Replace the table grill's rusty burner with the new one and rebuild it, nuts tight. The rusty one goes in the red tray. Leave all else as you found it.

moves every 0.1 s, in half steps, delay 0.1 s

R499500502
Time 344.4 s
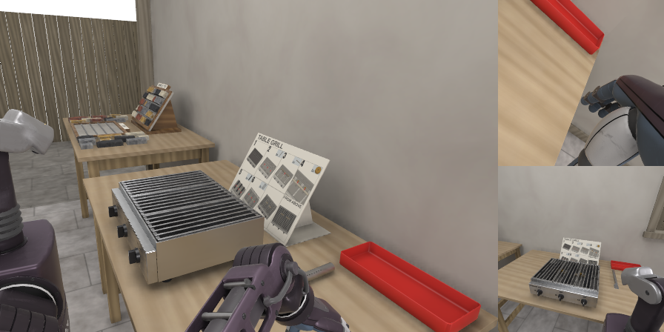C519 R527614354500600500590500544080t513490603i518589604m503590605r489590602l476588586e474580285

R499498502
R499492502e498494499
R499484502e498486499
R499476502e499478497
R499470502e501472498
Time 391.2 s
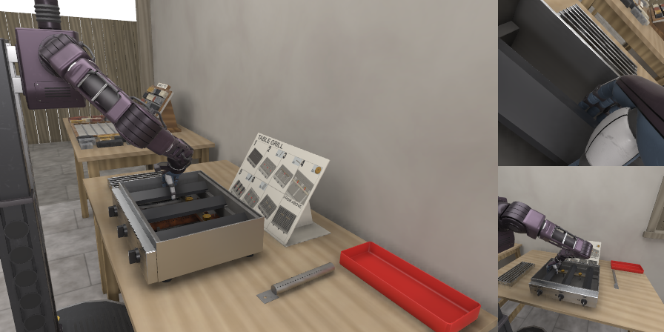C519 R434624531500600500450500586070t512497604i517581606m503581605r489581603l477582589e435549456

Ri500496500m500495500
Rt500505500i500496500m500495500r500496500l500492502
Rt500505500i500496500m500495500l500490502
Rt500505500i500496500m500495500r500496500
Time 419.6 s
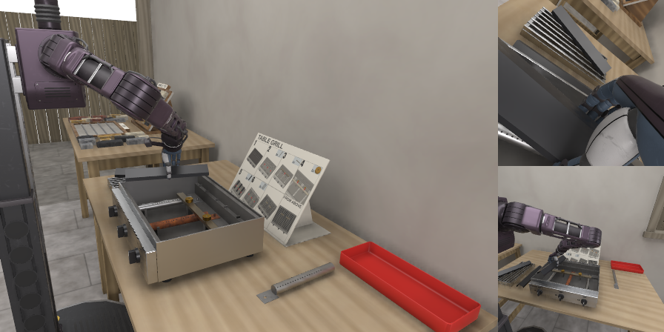C519 R433603528500600499469501595052t513506605i518571605m503571605r490572602l477566592e437531446

R437498598502512501500
R437496598502510501500
R437496598500510500500
R438496596501510498500
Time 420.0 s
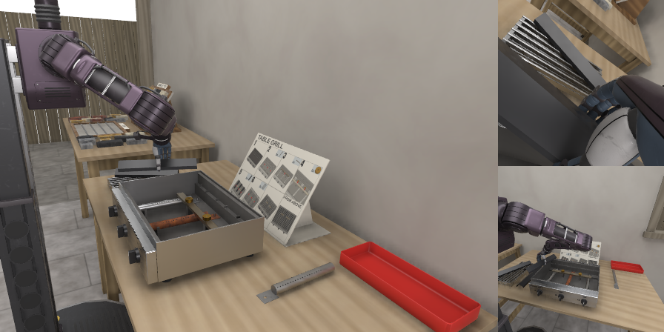C519 R420603548499600500476500597052t513506605i518571605m503571605r490572602l477566592e442542461

R437498598501510498500
R436498599500510500500
R437498598500510500500
R438496596501510498500
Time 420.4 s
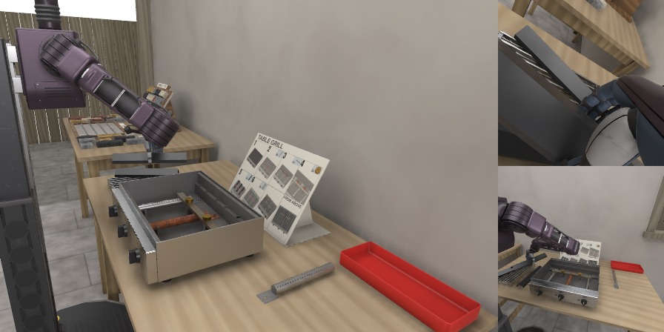C519 R408603568499600499483501599052t513506605i518571605m503571605r490572602l477566592e440555482

R438498596501510498500
R440504592502510501500i499485498r500496500e458528601
R450534577502508501500e455528576
R465566553e454532544
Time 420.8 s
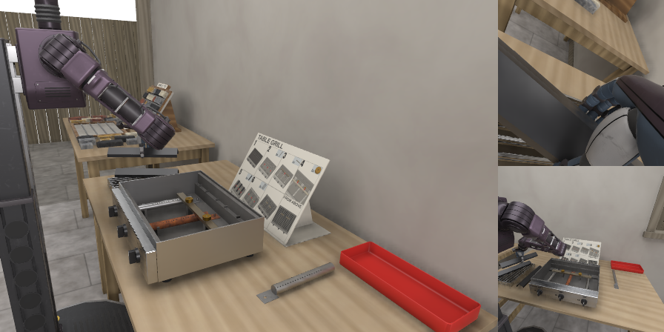C519 R396604588499600500491500600052t513506605i517571605m503571605r490571602l477566592e433563504

R481590526501502498500e457534516
R494596506e465530500
R499588497
R499574497
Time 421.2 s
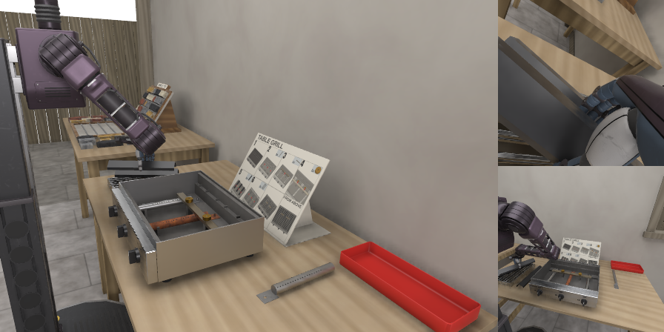C519 R392622593500600500492500600052t513506605i517571605m503571605r490571602l477566592e424570510

R499562497
R499548497
R499526497t499526496
hold
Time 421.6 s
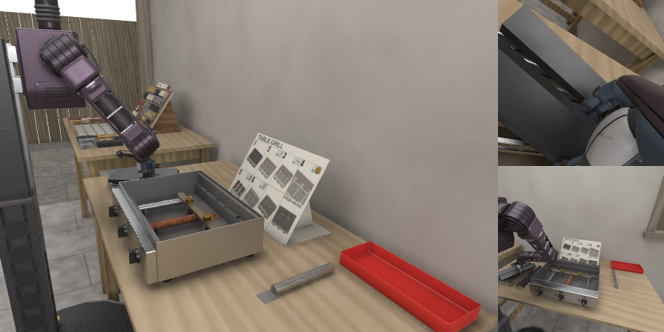C519 R392634593500600500492500600052t513506605i517571605m503571605r490571602l477566592e419573509

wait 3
R499500502t500519498i500489499m501494499r501497500
Rt500507500i500496500m500498500r500499500
Rt500499500i500501500m500501500r500501500l500501500
Rt500497500i500503500m500503500r500503500l500504500
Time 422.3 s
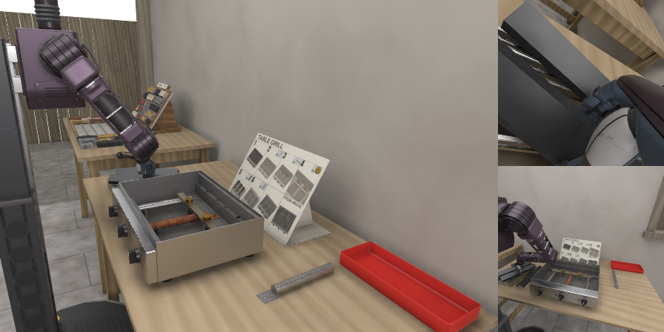C519 R392635593500600500492500600054t513505605i517571605m503572605r490572602l477566592e419574509

Rt500496500i500505500m500505500r500505500l500505500
Rt500492500i500510500m500509500r500509500l500514497
Rt500494500i500510500m500507500
Rt500497500i500505500
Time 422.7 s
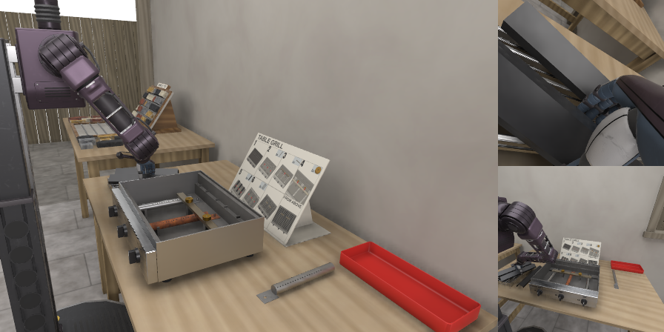C519 R392635593500600500492500600068t513498605i517579605m503579606r490579603l477576590e419574509

R498494499t500501500i501500500
R500464500l500501500
R499430502i500499500
R499410502e533474504
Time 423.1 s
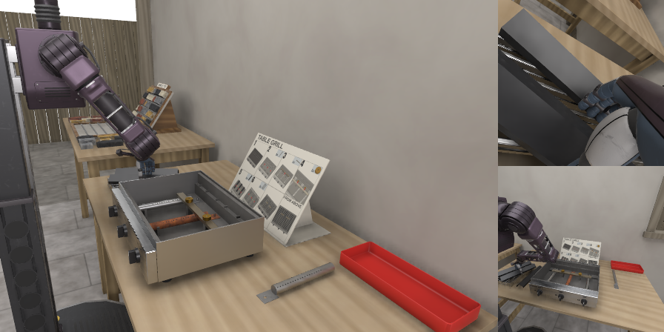C519 R392630593500600500492500600070t513498605i518581605m503581605r490581602l477582589e420573509

R500408500e535470508
R500408500
R497414501
R497444501
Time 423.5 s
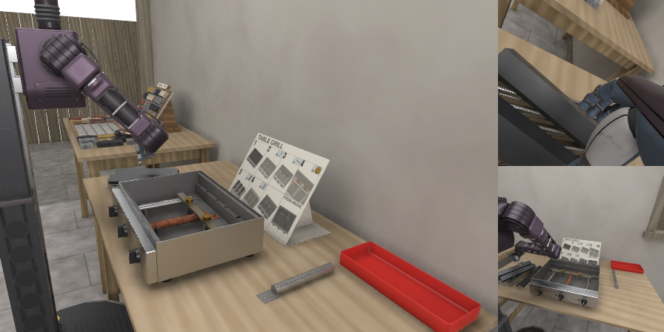C519 R393611593500600501492499600070t513498605i517581605m503581605r490581602l477582589e426568510

hold
hold
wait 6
Rt500498500i501503500m500501500r500494500l500499501
Rt500495500i502506500m501504500r500471493l501486503
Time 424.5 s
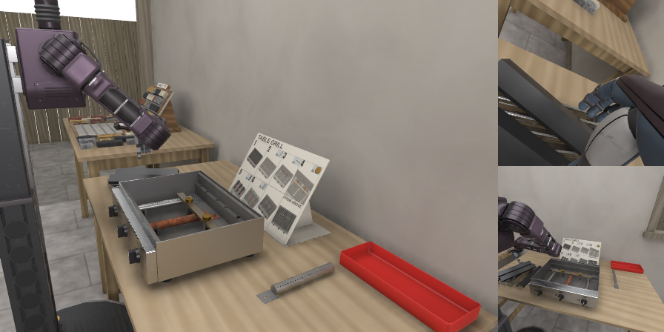C519 R392606593500600500492500600070t513498605i517581605m503581605r490581602l477582589e428566511

Rt500493499i502507499m502507500r501455474l505460496
R500500500t500494499i502505499m502507500r502462459l506452474
Rr502481462l504468460
Rr500496478
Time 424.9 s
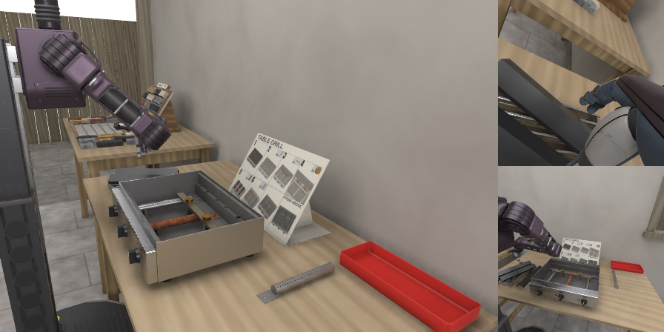C519 R392606593500600500492500600080t513491604i520588605m505587606r491537578l481543585e428566511

Rr500500492l500501486
Rl501500497
R513500487500498500500t500515501i500488501m500489500l500500497
R541498460500492500500t500516501
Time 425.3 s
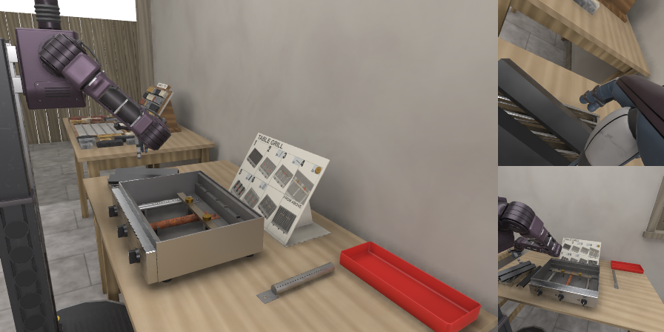C519 R393606593500600500492500600080t513490603i520589604m505589605r491534556l482532553e428566511

R564496438500486500500t500514500i500488500m500489499l500501498
R572496429500484500500t500504500i500491500m500489500
R571496431500484500500t500507500i500496500m500495500r500500499l500500499
R568496432498484499500t500503500i500496500m500496500
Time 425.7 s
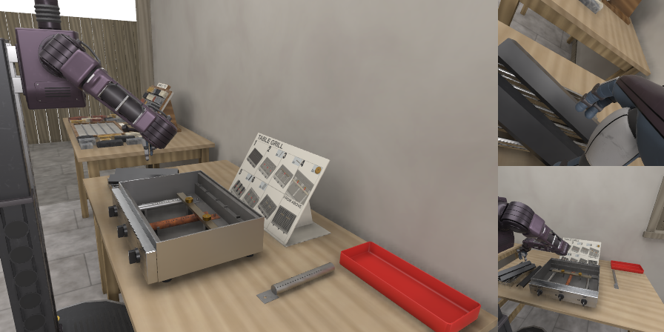C519 R404606582500600500484500599056t513506604i520574605m505575605r491534556l482533550e436561498

R568494432498484499500t500508500m500498500e538442427
R570494433497484501500t501516498i499493500m500493499r500500498l501501498
R570496433499484502500t500499500i500499500m500498500r500500501l501500501
R570496433500486500500r500500501
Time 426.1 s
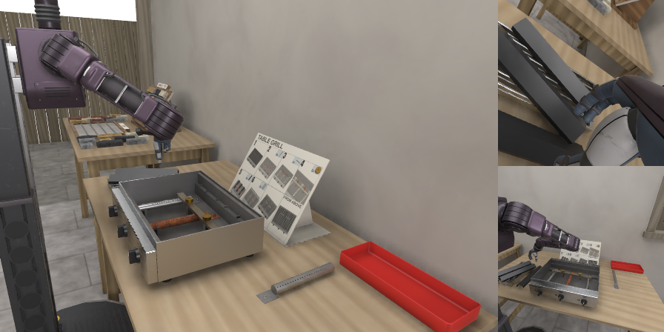C519 R418605568500600500473500596043t513514604i520570605m505570605r491534555l482533549e444550483

R553496448500488500500l500500501
R526498474
hold
hold
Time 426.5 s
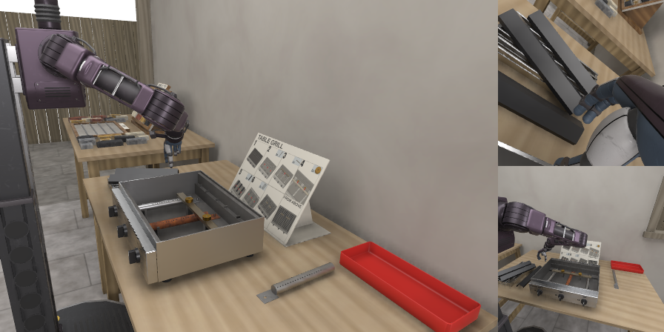C519 R429604557500600500465500594047t513510605i520570605m505570605r491534556l482533550e446542473

hold
hold
B500497500
B501488500
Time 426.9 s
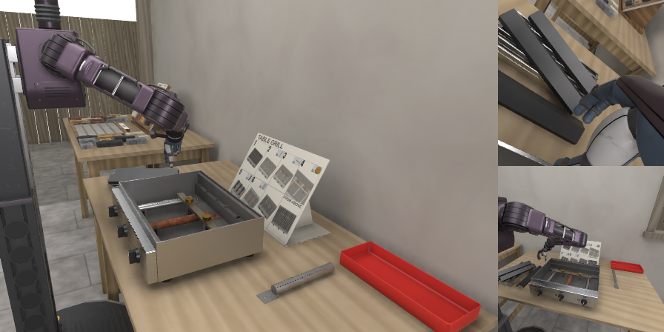C519 R429604557500600500465500594048t513509605i520570605m505570605r491534556l482533550e446542473

B501476500
B501464500
B502455500
B503450500
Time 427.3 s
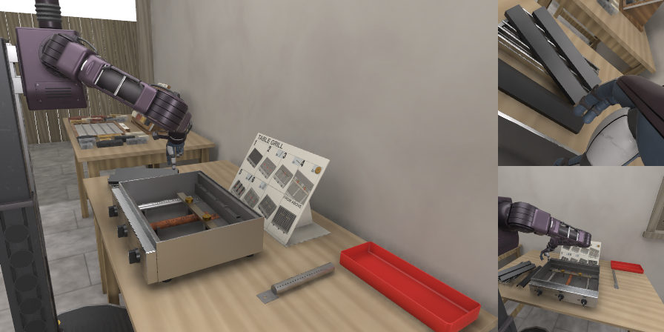C519 R434604550500600499465501594048t513509605i520570605m505570605r491534556l482533550e451542465

B503448500
B502450500
B502456500
R495498504 B501464500
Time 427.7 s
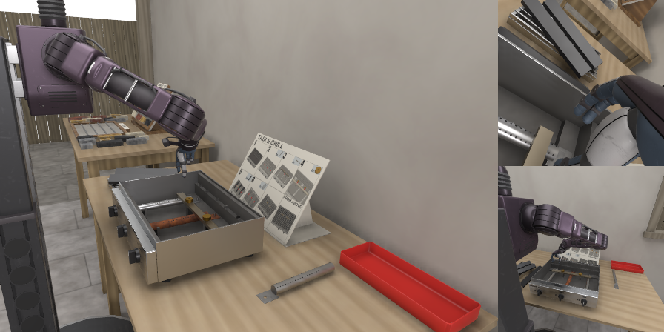C519 R447604530500600500465500594048t513509605i520570605m505570605r491534556l482533550e463542446

B501475500
B500488500
hold
hold
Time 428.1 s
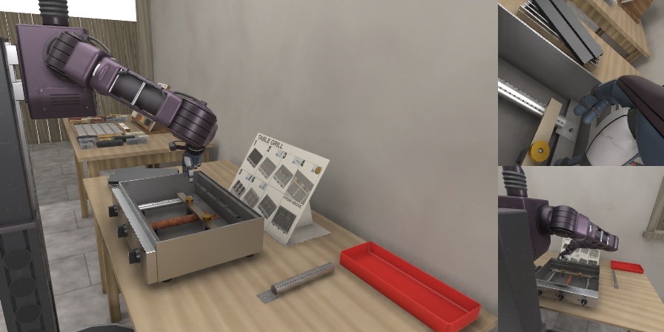C519 R454604520500600500465500594048t513509605i520570605m505570605r491534556l482533550e470542437

hold
hold
hold
hold
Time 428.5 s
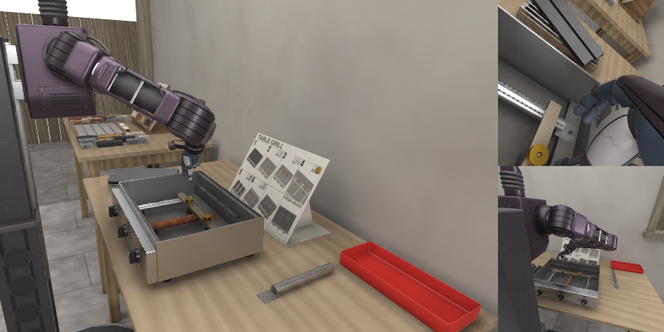C519 R453604521500600500465500594048t513509605i520570605m505570605r491534556l482533550e469542437

hold
R497534505
R497568505
R496580502
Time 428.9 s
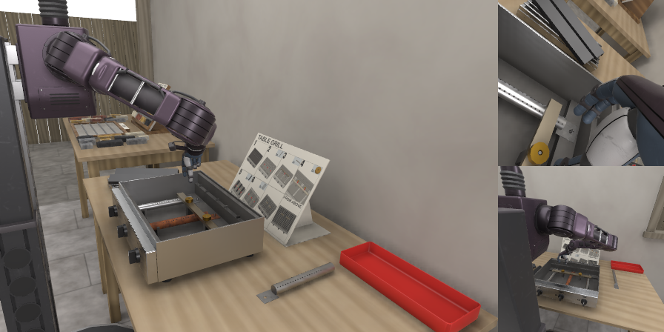C519 R453606521500600500465500594048t513509605i520570605m505570605r491534556l482533550e469543437

R496574502
R498560503
R498546503
R495526511
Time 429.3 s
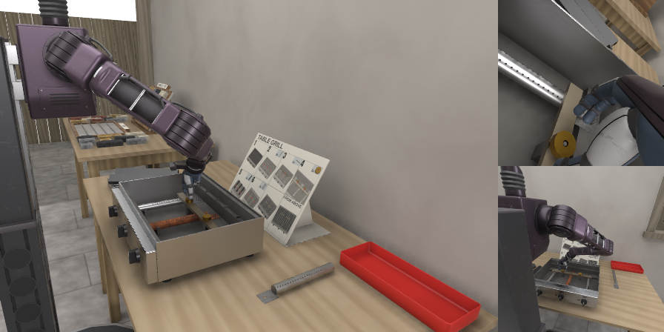C519 R453621522500600500465500594048t513509605i520570605m505570605r491534556l482533550e466550441

R492510521
R500500526
R510498525
R508498529
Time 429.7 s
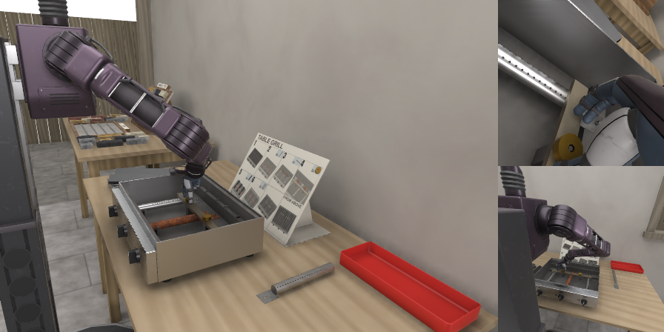C519 R452625524500600500465500594052t514505604i520570605m505569605r491534556l482533550e465553444

R501498533t497507500
R487498529t499508500
R476498523t501511500
R468498511t504511500
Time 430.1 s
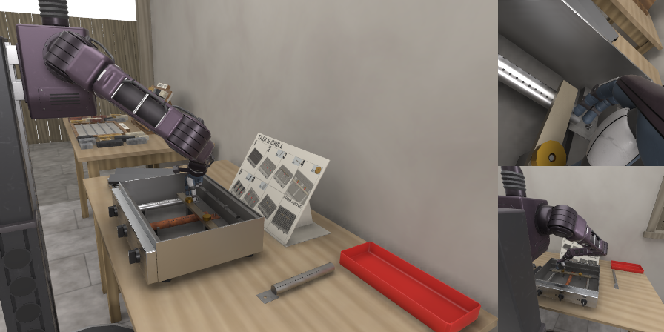C519 R453625530500600500465500594054t509503604i520570605m505570605r491534556l482533550e465553449

R465498495t507509500
R472500480t508505501
R483500471t508500501
R498502468t507495501e503490476
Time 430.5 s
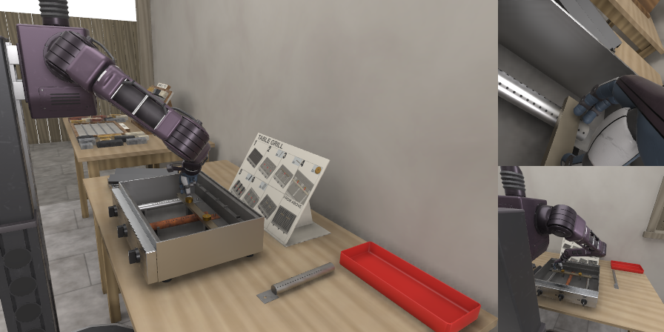C519 R448624530500600500465500594039t510517603i520570605m505570605r491534556l482533550e464555448

R511502471t504492501
R522502480t501489501
R529502492t497488501
R530500505t495489500
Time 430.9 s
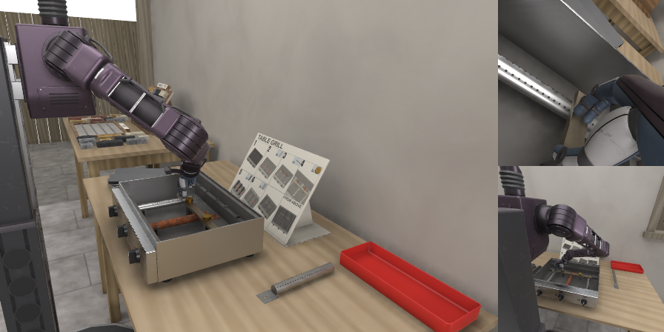C519 R449625525500600500465500594041t520516604i520570605m505570605r491534556l482533550e465553444

R524500517t494492500
R514498527t493496500
R502498532t492501500
R488498530t492506500
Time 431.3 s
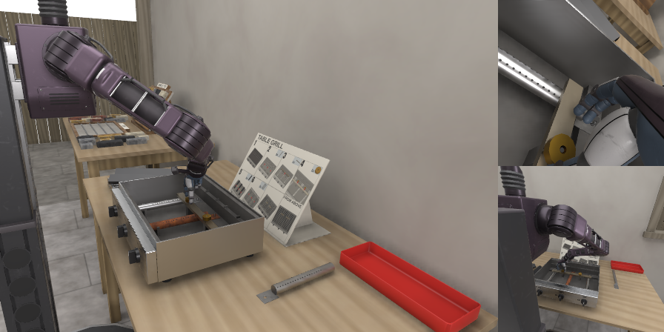C519 R453625527500600500465500594057t517500604i520570605m505570605r491534556l482533550e466552447

R478498524t495511500
R468498511t500512500
R464498497t504512500
R471498482t508509501
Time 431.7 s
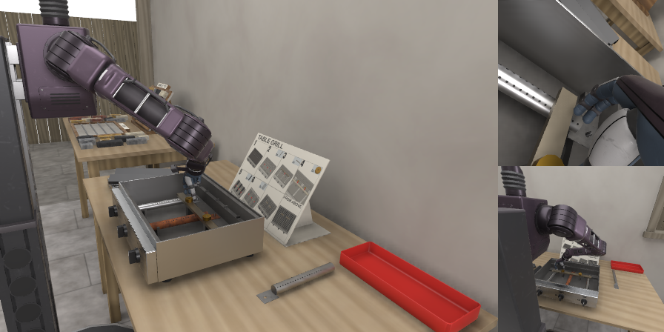C519 R451625531500600500465500594053t503504603i520570605m505570605r491534556l482533550e465553450

R481500470t509504501
R495502466t509498501
R508504468t509492502
R522506476t508487502
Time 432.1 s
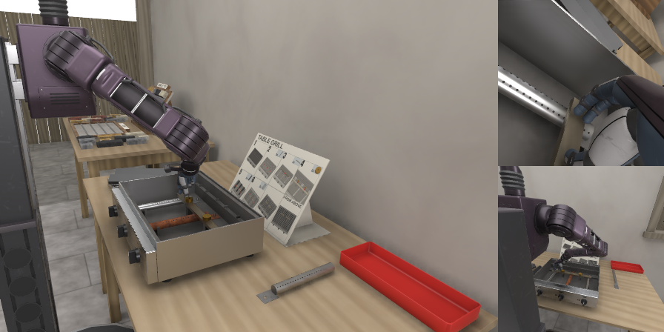C519 R447624528500600500465500594035t510522603i520570605m505570605r491534556l482533550e465554446

R532504487t504483502
R534502502t497482501
R527500517t496485500
R515500528t494492500
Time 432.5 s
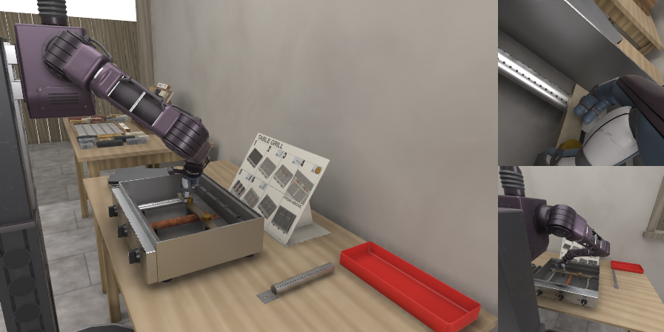C519 R451625525500600500465500594048t523509604i520570605m505570605r491534556l482533550e465552445

R503498533t493498500
R488498530t492504500e503500525
R475498525t492509500
R467498512t495512500
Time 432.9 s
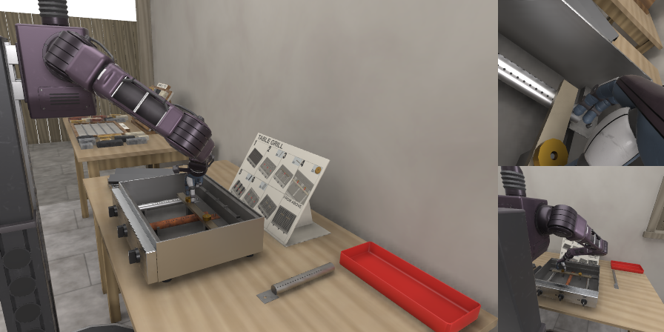C519 R453625529500600499465501594061t514496604i520570605m505570605r491534556l482533550e466552449

R462498500t501513500
R467498484t508511501
R477500472t510508501
R493502465t511501502
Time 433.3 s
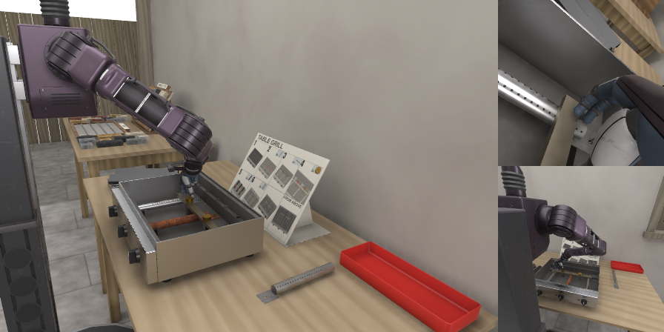C519 R448624531500600500464500593044t501513602i520570605m505570605r491534556l482533550e465553449

R509504466t510494502
R523506474t510487502
R529506483t508480503
R533506485t502476502
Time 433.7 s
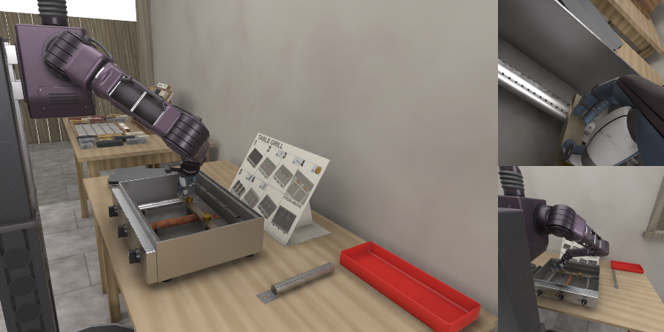C519 R448624526500600500465500593030t517527602i520570605m505570605r491534556l482533550e466552445

R532506487t498474502
R520502494t493480500
R507500500t491496500
Rt492506500
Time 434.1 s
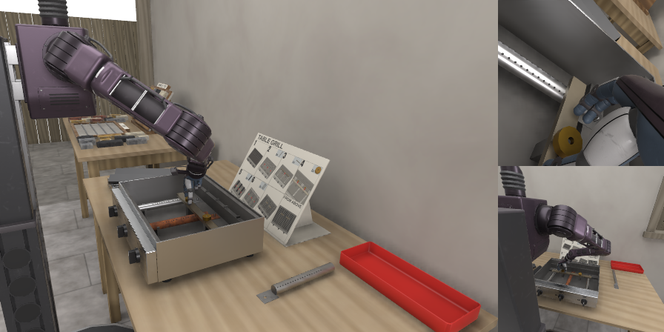C519 R454625523500600500465500594056t521501604i520570605m505570605r491534556l482533550e466551444

Rt494509500
Rt498507500
hold
R497500501
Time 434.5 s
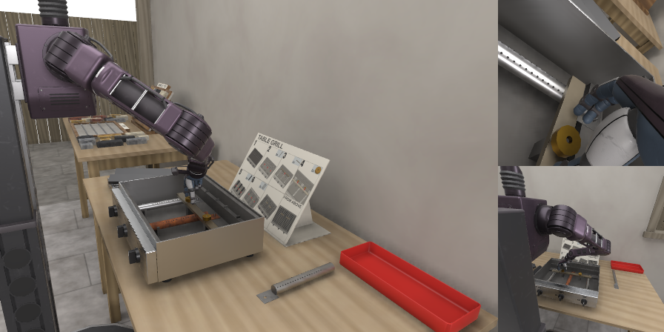C519 R454625523500600500465500594049t513507604i520570605m505570605r491534556l482533550e466550444

R488498504
R483498508
R493498515
R505500522t501502500
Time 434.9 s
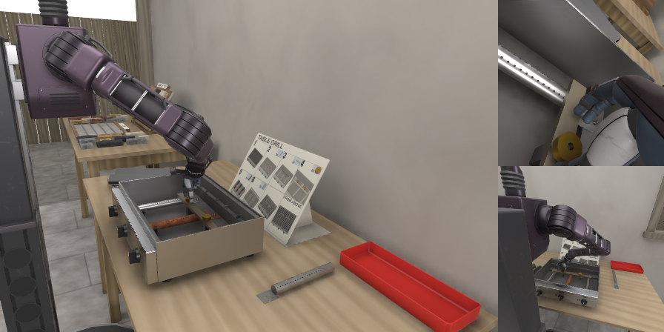C519 R452624524500600500465500594051t511506604i520570605m505570605r491534556l482533550e466551444

R506500528t501504500
R497498531t501506500
R485498528t501509500
R475498522t503511500
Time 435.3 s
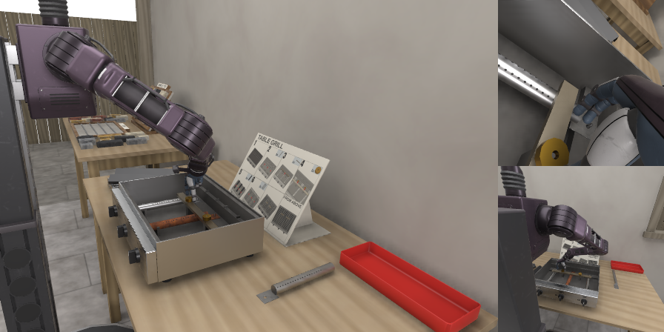C519 R453624529500600500465500594055t509502604i520570605m505570605r491534556l482533550e466551448

R468498511t506511501
R464500497t509509501
R470502479t509504501
R483502471t508499501
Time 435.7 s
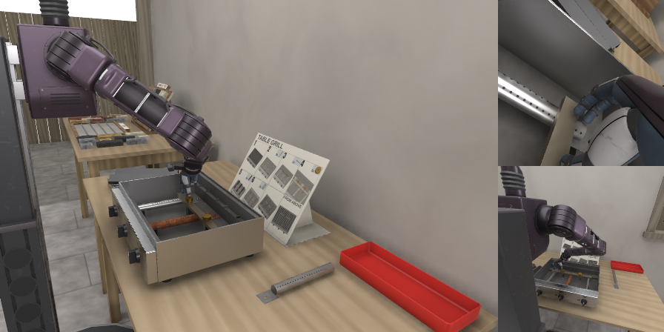C519 R448624531500600500465500594041t511516604i520570605m505570605r491534556l482533550e465553450

R500500469t505496500e503490476
R511500474t502494500
R520500487t499494500
R526500495t496493500
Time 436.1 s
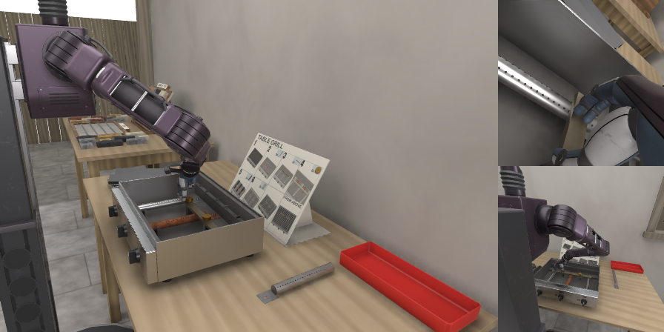C519 R448624525500600500465500594042t519515604i520570605m505570605r491534556l482533550e466552445

R528500508t495493500
R526500519t493494500
R514498530t493498500
R501498533t492503500
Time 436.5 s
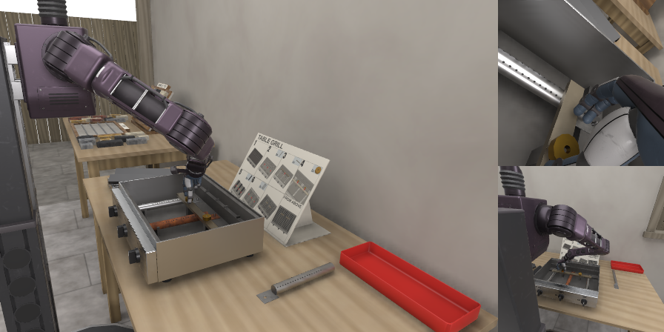C519 R453624527500600500465500594056t518500604i520570605m505570605r491534556l482533550e467550447

R486498531t491508500
R475498525t494511500
R467498512t499512500
R464498497t505511501
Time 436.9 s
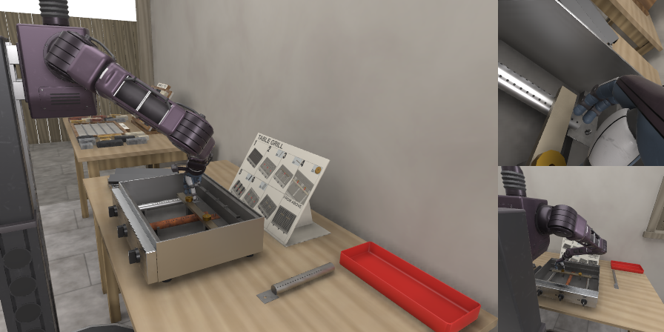C519 R452624531500600500465500594053t504504603i520570605m505570605r491534556l482533550e466551450

R470500484t507508501
R481502474t508503501
R496502469t509497501
R507504469t509492501
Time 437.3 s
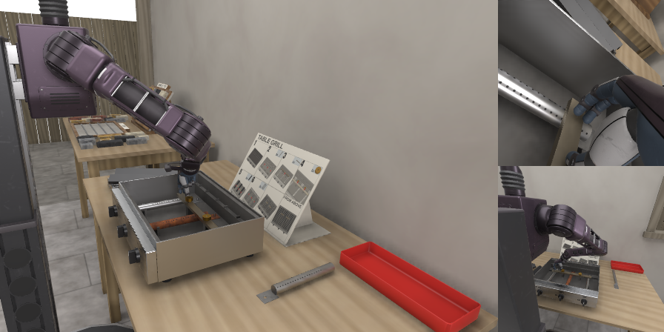C519 R447624528500600500465500594035t507522603i520570605m505570605r491534556l482533550e466552448

R519506477t508486502
R530506486t503483502
R530502493t499485501
R525500497t496490500e510484499
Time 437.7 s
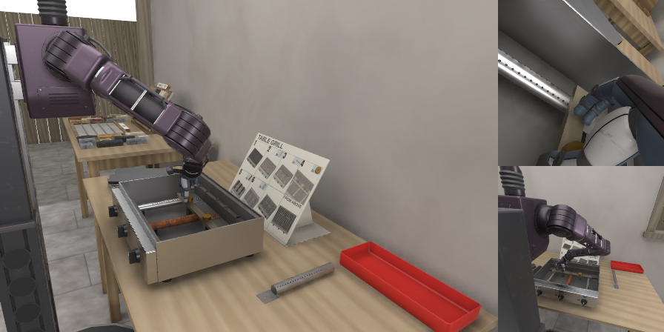C519 R451624524500600500465500594048t520509605i520570605m505570605r491534556l482533550e466551444

Rt495498500
R503498499t496503500
Rt497505500
Rt498504500
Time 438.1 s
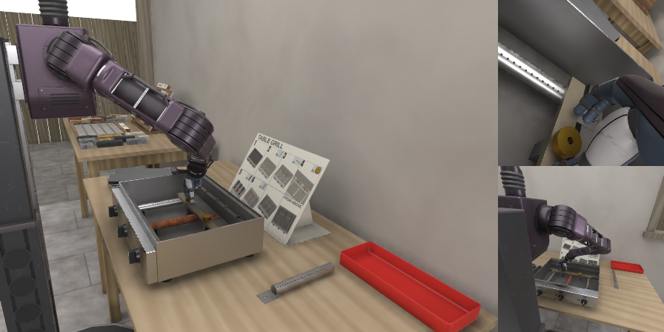C519 R454624523500600500465500594051t514506605i520570605m505570605r491534556l482533550e467549445

hold
R496500495t499504500i500496500m500496500
R493498484
R494496482t500511500i500488500m500488500
R495496490t500511500i500488500m500488500
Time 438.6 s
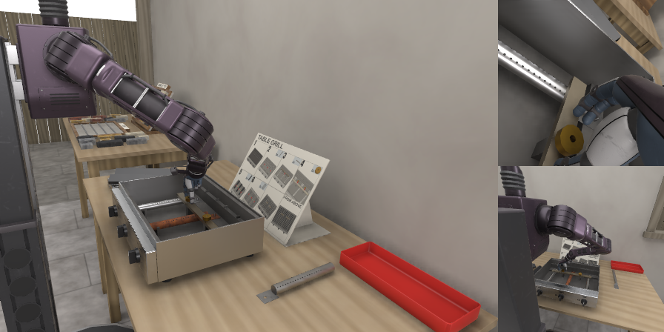C519 R453624522500600500465500594044t512510605i520567605m505567605r491534556l482533550e467549443

Rt500511500i500488500m500488500
Rt500510500i500494500m500495500
R499500502t500505500i500496500m500496500
Rt501505498i499498499m500497499r500500499
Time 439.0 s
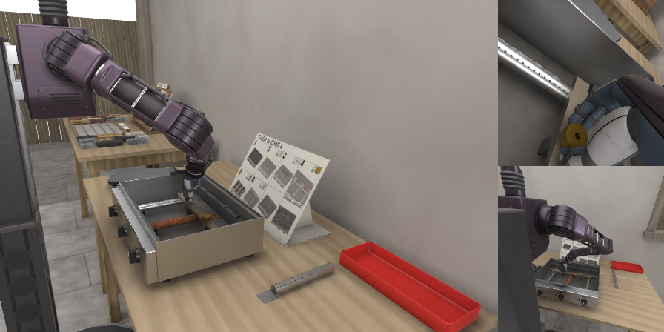C519 R453624521500600500465500594021t512521605i520554606m505555606r491534556l482533550e467548442

Rt501510496i499495498m500494497r500500498l500500498
Rt501515495i499493497m500492496r500500497l501500498
R499496502
R499488502t501515496i499493498r500500498l501500498
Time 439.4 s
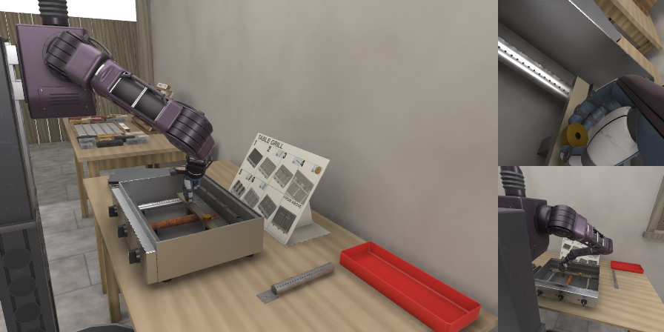C519 R453624520500600500465500594019t513522604i520553605m506554605r491534554l482533548e467548442

R500480500r500500498
R498476499r500500498l500500498
R497482501
R496490502r500500498l500500498
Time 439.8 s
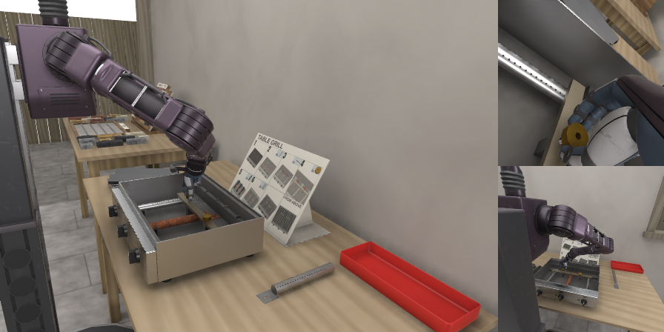C519 R453620520500600500465500594019t513522604i520553605m506554605r492533552l482533546e468547441

hold
hold
Rr500501498l500501499
R492500497500498500500
R460498480500488500500
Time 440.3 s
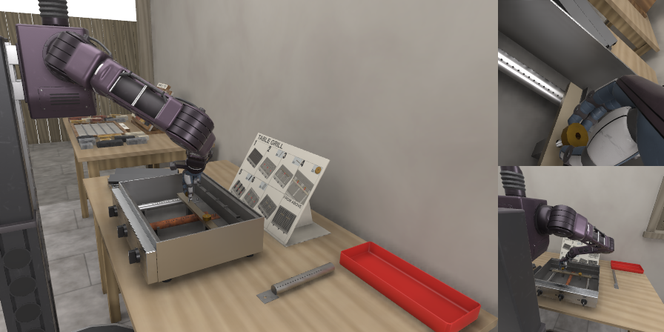C519 R453619520500600500465500594019t513522604i520553605m506554605r492534549l482533544e468546440

R427498462500478500500
R412508452500472500500r500501499l500501499
R419526457500474500500
R447560472500484500500
